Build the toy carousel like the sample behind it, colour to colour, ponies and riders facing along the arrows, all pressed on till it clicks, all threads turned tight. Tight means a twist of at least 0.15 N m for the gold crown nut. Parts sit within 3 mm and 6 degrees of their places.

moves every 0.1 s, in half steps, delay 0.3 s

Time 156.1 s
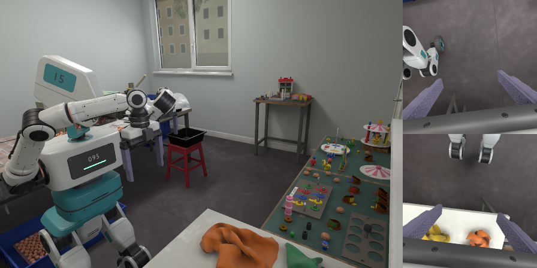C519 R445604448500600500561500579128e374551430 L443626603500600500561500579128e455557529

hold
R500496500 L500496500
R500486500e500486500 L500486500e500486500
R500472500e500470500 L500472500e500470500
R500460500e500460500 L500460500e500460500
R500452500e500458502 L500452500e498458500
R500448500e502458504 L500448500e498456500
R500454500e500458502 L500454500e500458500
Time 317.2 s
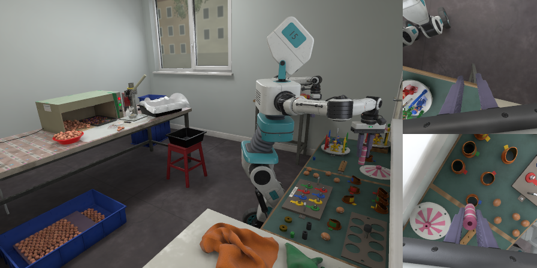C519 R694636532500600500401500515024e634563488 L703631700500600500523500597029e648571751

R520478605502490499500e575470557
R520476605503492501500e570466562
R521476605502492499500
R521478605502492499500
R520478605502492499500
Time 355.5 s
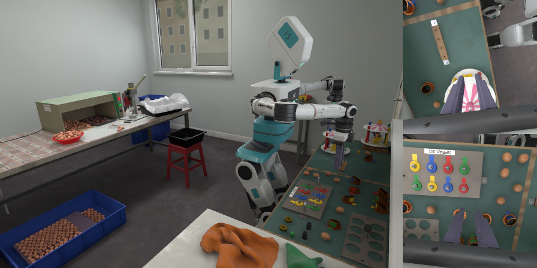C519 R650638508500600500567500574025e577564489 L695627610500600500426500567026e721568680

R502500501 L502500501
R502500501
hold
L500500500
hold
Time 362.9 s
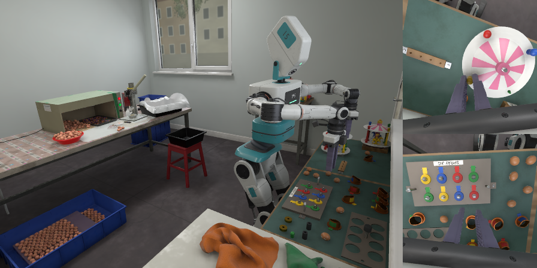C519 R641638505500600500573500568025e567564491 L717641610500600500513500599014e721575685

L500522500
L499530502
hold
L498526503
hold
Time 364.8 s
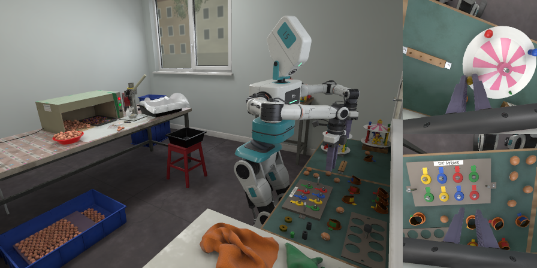C519 R640638503500600500574500567025e566564491 L717641611500600499513501599014e721576686

R426518422500530500500 L499500506
R427518420499530502500 L500486504
R427518420499530502500 L504472500
R426520421500530500500 L519458484e509482482
R425520420500530500500 L533458469e512482465
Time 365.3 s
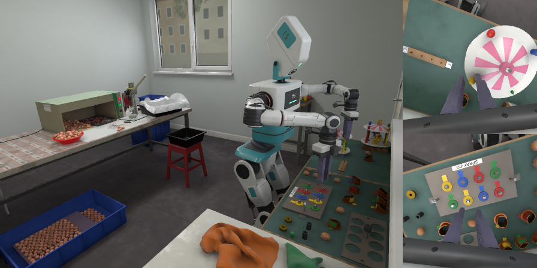C519 R623642486501600501588499548025e548568493 L717641610500600499513501599026e721576686

R427518420499532502500 L546482460e513488456
R427518420499530502500 L547512458e514502459
R427518420497530501500 L534526472
R426518422497530501500 L517528484
R429518425500530500500 L506518494
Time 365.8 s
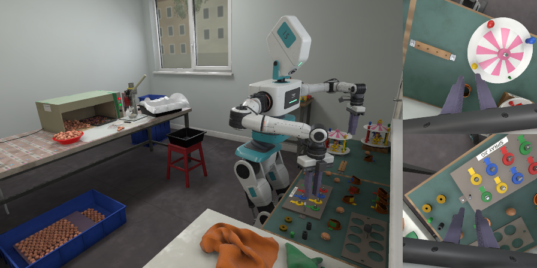C519 R602648464500600501598500520025e535571498 L724633605500600500513500599026e723572679

R437518431500526500500e504498498
R452516444497520501500
R468512464497514501500
R484508483
R496502495
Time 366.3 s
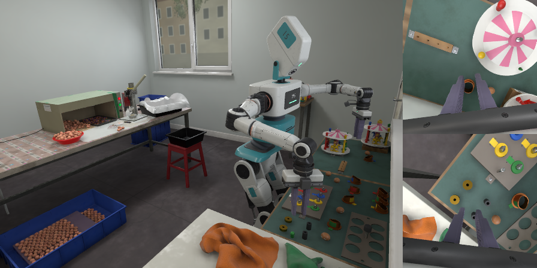C519 R582653444500600501600500493025e533573499 L729638600500600500513500599026e724574675

hold
hold
R498518499
R498538499
R498560499
R498570499
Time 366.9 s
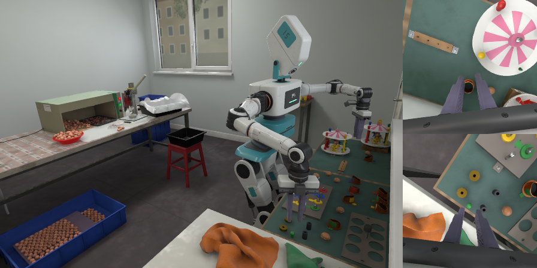C519 R578654439500600500599500487025e534573498 L728638600500600500513500599026e724573675

R498562499
R499542497
R501522498
hold
hold
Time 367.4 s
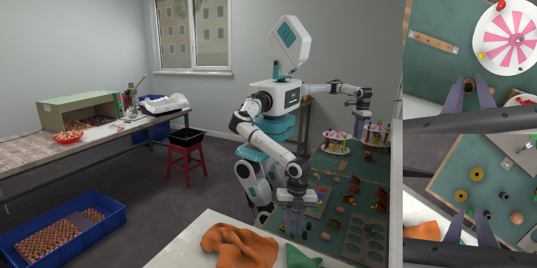C519 R577669439500600500599500487025e537576497 L728638600500600500513500599026e724573675

hold
R500498500500500500474 L500484500
R500496500 L500470500
R500478500 L500466500
R499456502 L500468500
R505428508 L500480500
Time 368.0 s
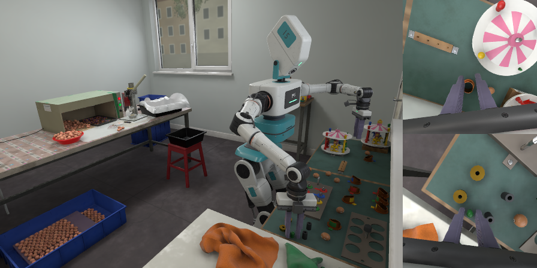C519 R577672439500600500599500487025e538577497 L729637600500600500513500599026e724573675

R511410516
R528414538
R542432561
R555460579
R563482588
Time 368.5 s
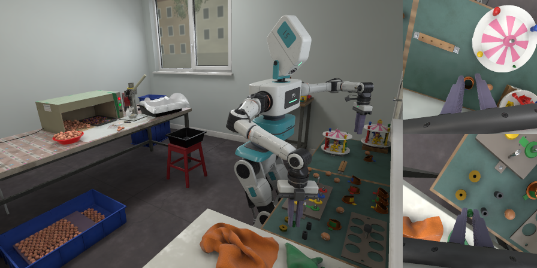C519 R579657440500600500599499487014e533574499 L728630600500600500513500599026e724571675

R565494592
R564500594
R564500594
R564500594
R564500591
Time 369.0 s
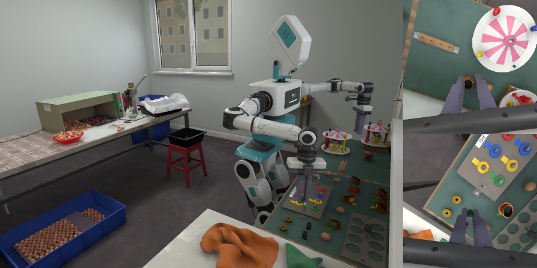C519 R594647461500600499599500487014e530572500 L728631600500600500513500599026e724571675

R559500583
R545498563
R530500542
R514500523
hold
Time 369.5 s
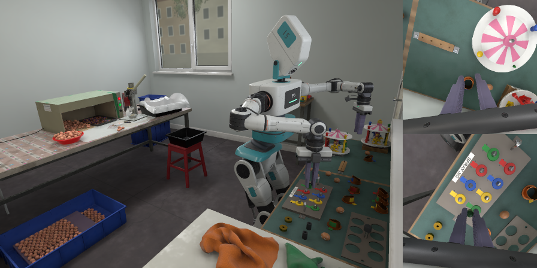C519 R611647485500600499599500487014e537572497 L728631600500600500513500599026e724571675

R500500500
hold
hold
hold
B500500503
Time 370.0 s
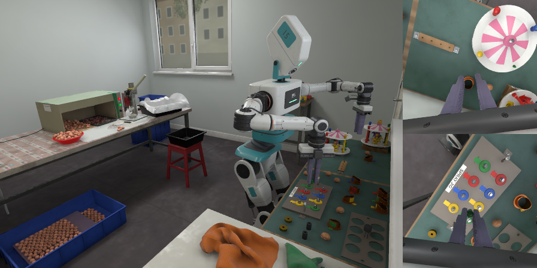C519 R615646491500600500599500487014e540573496 L728631600500600500513500599026e724571675

B500500511
B500500523
R502500501 B500500535
L501500503 B500500545
B500500554
R502500501 B500500563
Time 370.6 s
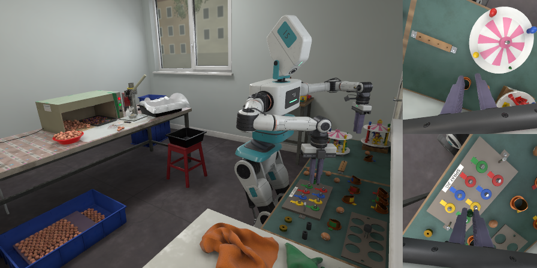C519 R620646492500600500600500490014e545573494 L729630605500600500510500600026e722571679

B500500569
B500500574
L499500501 B500500576
B500500577
B500500575
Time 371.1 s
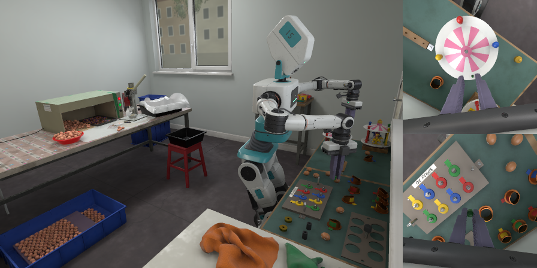C519 R647647500500600500599500512014e574573485 L730630633500600500488500599026e707571705

B500500572
B500500567
B500500560
B500500552
L502500499 B500500542
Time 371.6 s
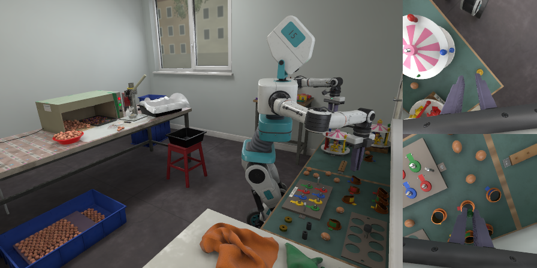C519 R680647518500600500592500540014e614573484 L721630670500600500461500592026e679571732

R499500498 B500500531
L501500497 B500500519
R499500498
R499500498
hold
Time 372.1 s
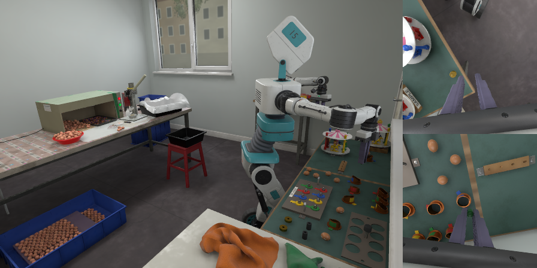C519 R697646535500600500583500556014e638573489 L710631692500600499444501583026e657571745

hold
L500500500
hold
hold
R503486512
R510472528
